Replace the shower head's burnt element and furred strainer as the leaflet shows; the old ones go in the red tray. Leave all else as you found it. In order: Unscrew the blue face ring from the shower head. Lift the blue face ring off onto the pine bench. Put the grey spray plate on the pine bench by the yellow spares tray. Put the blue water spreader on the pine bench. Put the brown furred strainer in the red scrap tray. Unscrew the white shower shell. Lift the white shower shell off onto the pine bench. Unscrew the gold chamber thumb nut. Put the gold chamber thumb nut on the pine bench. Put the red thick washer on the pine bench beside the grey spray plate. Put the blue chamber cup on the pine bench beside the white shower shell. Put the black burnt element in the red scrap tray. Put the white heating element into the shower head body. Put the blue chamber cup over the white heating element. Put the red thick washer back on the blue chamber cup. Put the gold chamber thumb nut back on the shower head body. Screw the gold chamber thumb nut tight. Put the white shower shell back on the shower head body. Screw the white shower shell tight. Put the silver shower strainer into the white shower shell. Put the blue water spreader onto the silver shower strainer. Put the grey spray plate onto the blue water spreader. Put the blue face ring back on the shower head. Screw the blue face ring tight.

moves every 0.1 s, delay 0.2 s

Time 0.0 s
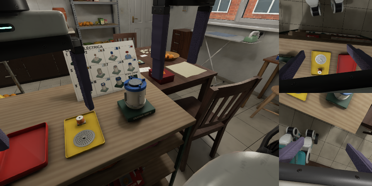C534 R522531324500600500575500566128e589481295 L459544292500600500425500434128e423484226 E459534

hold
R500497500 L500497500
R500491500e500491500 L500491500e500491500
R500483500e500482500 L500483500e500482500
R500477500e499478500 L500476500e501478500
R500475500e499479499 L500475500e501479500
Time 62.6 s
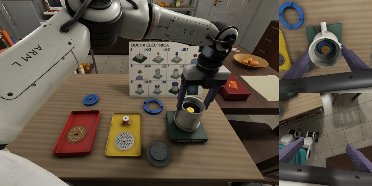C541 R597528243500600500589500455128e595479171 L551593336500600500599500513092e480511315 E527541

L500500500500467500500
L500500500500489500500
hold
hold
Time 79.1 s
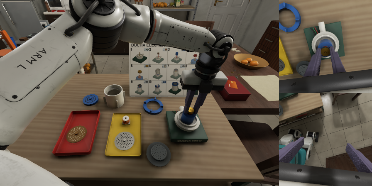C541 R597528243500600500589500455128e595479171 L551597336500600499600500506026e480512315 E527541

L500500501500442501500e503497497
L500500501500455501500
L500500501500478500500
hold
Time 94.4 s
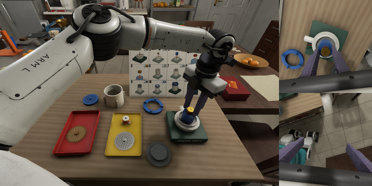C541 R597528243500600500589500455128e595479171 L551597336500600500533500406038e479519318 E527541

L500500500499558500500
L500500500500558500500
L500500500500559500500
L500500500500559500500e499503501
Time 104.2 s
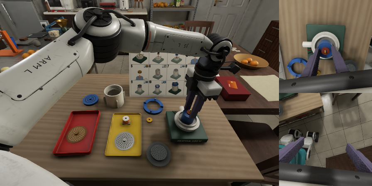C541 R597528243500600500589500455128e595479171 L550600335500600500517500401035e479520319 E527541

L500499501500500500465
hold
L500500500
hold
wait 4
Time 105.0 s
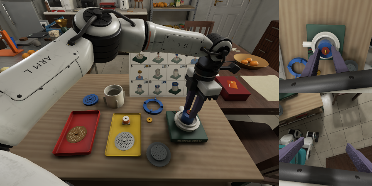C541 R597528243500600500589500455128e595479171 L550600336500600500517500401035e478520319 E527541

hold
hold
L500495500
L500487500
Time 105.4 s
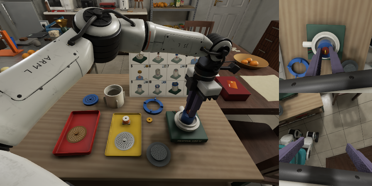C541 R597528243500600500589500455128e595479171 L550600336500600500517500401022e478520319 E527541

L500481500
L500479500
L493481498500501500500
L481485496500503500500
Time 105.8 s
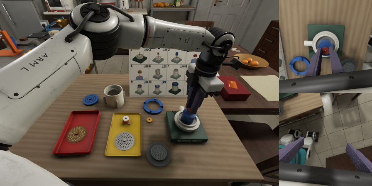C541 R597528243500600500589500455128e595479171 L550595336500600500517500401022e478518318 E527541

L467497494500505500500
L456514493499506500500
L452529492499506501500
L454538492499507501500e460507510
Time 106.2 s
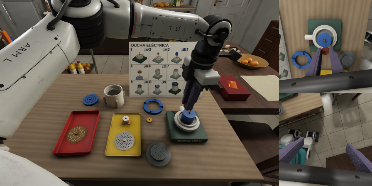C541 R597528243500600500589500455128e595479171 L542589334500600501513501401022e469512321 E527541

L457542492500507501500
L459542492500507500500
L464540493499506500500
L472537495499505500500
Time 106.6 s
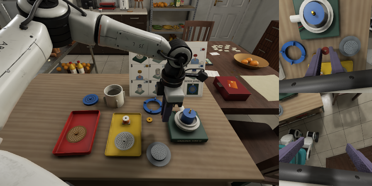C541 R597528243500600500589500455128e595479171 L522604331500600500503500400022e451515326 E527541

L482532497500504500500
L491527498500503501500
L496518499
L499508500
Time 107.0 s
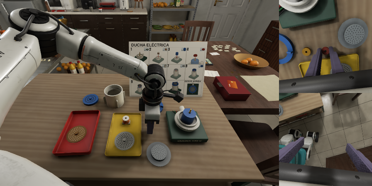C541 R597528243500600500589500455128e595479171 L510620329500600500495500400022e441522328 E527541

hold
hold
hold
L500500500500500499530
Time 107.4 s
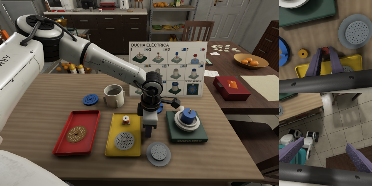C541 R597528243500600500589500455128e595479171 L509625328499600500493500400022e442524328 E527541

hold
hold
hold
hold
hold
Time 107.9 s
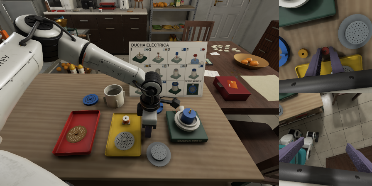C541 R597528243500600500589500455128e595479171 L509625328500600500493500400032e441524328 E527541

L501498500
L501495500
L502487501
L504477501500498500500e501484497
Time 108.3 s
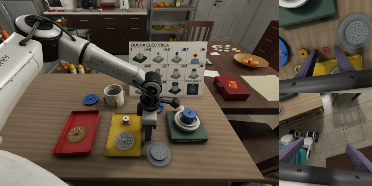C541 R597528243500600500589500455128e595479171 L509625328500600500493500400052e441524328 E527541

L511467502500497501500e507480496
L522460504500496501500
L531458505500494500500
L535459506500494500500
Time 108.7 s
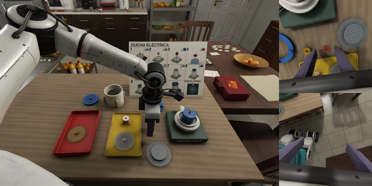C541 R597528243500600500589500455128e595479171 L511615329500600500496500400052e442519327 E527541

L537461507500494500500
L540464507500494500500
L544471508500494500500
L547479508500495500500
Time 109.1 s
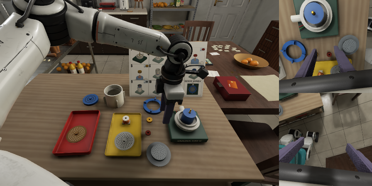C541 R597528243500600500589500455128e595478171 L526597331500600500505500400052e453513325 E527541

L542492507501495500500
L532506506501496500500
L519511505501497499500
L508507503
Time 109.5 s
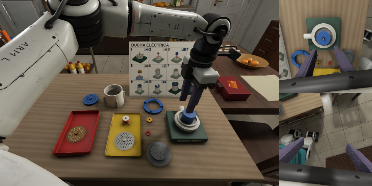C541 R597528243500600500589500455128e595478171 L545588334499600499513499401052e472513319 E527541

hold
hold
hold
hold
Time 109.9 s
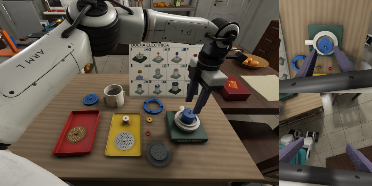C541 R597528243500600500589500455128e595478171 L551591335500600500516500401052e478516318 E527541

L500500500500500500511
hold
hold
hold
L500503500
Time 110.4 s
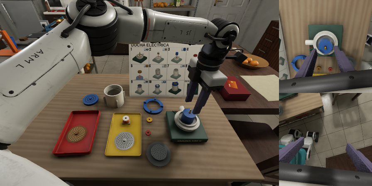C541 R597528243500600500589500455128e595479171 L550591336500600500516500401060e478516318 E527541

L500516500
L500529501
L500531501
L500524500
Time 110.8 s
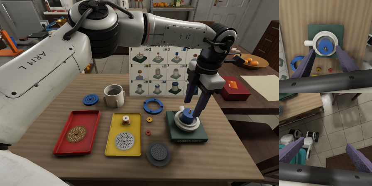C541 R597528243500600500589500455128e595479171 L550595336500600500516500401063e478517318 E527541

L500513500
hold
L500500500
hold
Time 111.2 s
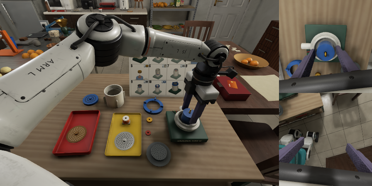C541 R597528243500600500589500455128e595479171 L550604336500600500516500401063e479522319 E527541

L500500500500500500460
L500500500500500500460
L500500500500500500460
hold
L500500500500500500490
L500500500500500500490
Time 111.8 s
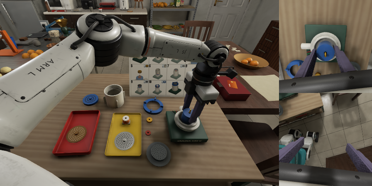C541 R597528243500600500589500455128e595479171 L550604336500600500516500401050e478522319 E527541

L500498500500500500490
L500489500
L500478500
L500469500
L500465500e500481495
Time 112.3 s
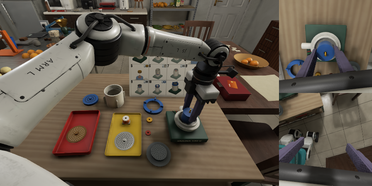C541 R597528243500600500589500455128e595479171 L550602336500600500516500401050e478521319 E527541

L500467500
L499473500
L490479505
L478486513500499500500
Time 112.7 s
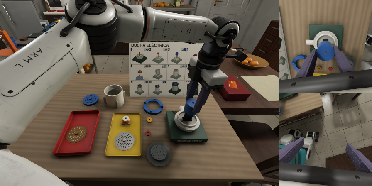C541 R597528243500600500589500455128e595479171 L550588336500600500516500401050e478514318 E527541

L465498520500498500500
L456510524499497501500
L453518526499497501500
L453523526500498500500
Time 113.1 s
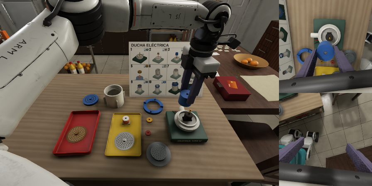C541 R597528243500600500589500455128e595479171 L541583341500600501517500401050e469511320 E527541

L455525525500498500500e463507508
L455525525500498501500
L455525524500498501500
L455527524500498500500
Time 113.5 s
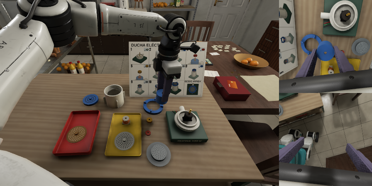C541 R597528243500600500589500455128e595479171 L521592352500600500521500402050e452514325 E527541

L458527524500498500500
L462528521500498500500
L472530515500498500500
L482531510501498500500
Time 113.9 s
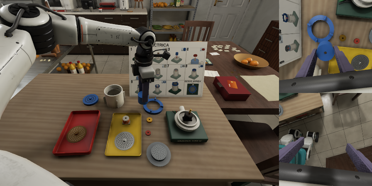C541 R597528243500600500589500455128e595479171 L502603363500600499524499403050e438520327 E527541

L492527505
L498521502
L500512500
hold
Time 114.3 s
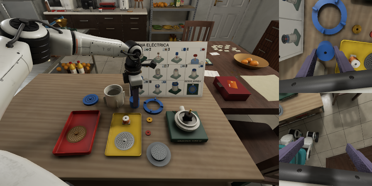C541 R597528243500600500589500455128e595479171 L493616368500600500526500403050e433526328 E527541

hold
L500501500500500500513
hold
hold
hold
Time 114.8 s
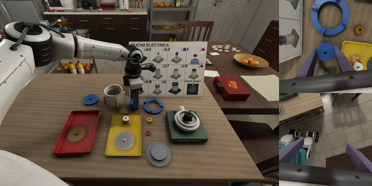C541 R597528243500600500589500455128e595479171 L493619368500600500526500403050e434528328 E527541

hold
hold
L500498500
L500489500
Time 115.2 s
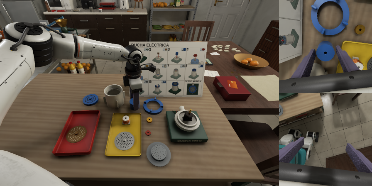C541 R597528243500600500589500455128e595479171 L493619368500600500526500403063e434528328 E527541

L500479500
L501470500e500483498
L503465498
L514462492500501500500
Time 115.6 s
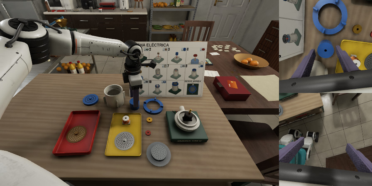C541 R597528243500600500589500455128e595479171 L493613368500600500526500403063e433526328 E527541

L527464485499502501500
L540473478499502501500
L548483474500502500500
L551488472500503500500
